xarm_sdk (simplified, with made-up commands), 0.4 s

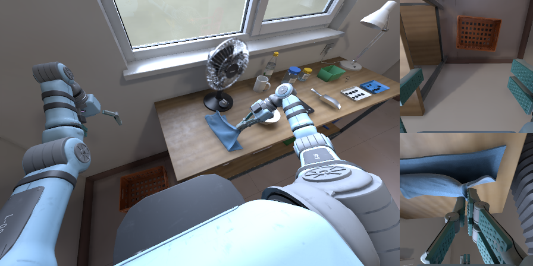R 406 -375 115, 14 59 -79, -97 23 0, 2. L 553 212 200, 0 0 -100, 0 100 0, 120. Camera 88 -28 630, 55 -22 -80, -37 -93 0
right.set_servo_cartesian([405.5, -374.9, 114.8, -179.9, 37.6, -103.2])
right.set_gripper_position(17)
left.set_servo_cartesian([553.0, 211.8, 200.3, 180.0, -0.1, 180.0])
left.set_gripper_position(850)

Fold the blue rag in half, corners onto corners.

right.set_servo_cartesian([404.5, -374.6, 114.6, -180.5, 37.8, -103.0])
right.set_gripper_position(2)
left.set_servo_cartesian([553.5, 211.7, 199.9, 180.0, -0.1, 180.0])
